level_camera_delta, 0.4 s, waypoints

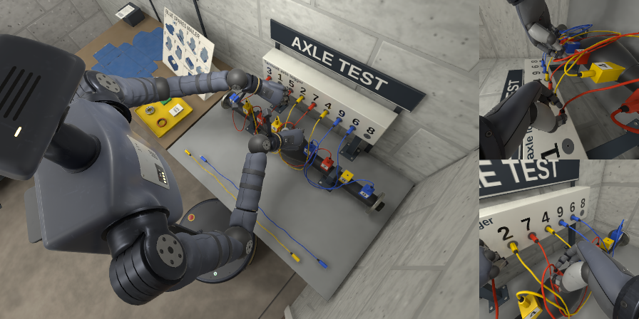R 94 836 484, 12 74 66, 99 -4 -15, 5, tips 17 32 124, 16 61 125, 7 45 63, -10 43 56, -22 42 51. L 66 802 619, 53 68 51, -69 0 72, 5, tips 15 -33 124, 15 -61 125, 7 -45 63, -10 -43 56, -22 -42 51. Base. Camera 1027, -13 91 40, 99 14 0

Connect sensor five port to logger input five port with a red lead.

R500496501500500499503t499499500i499501500m500499506r500498505l500498504 L498501497501500499502t500502500i500499500m500501505r500502504l500501504 B500500500
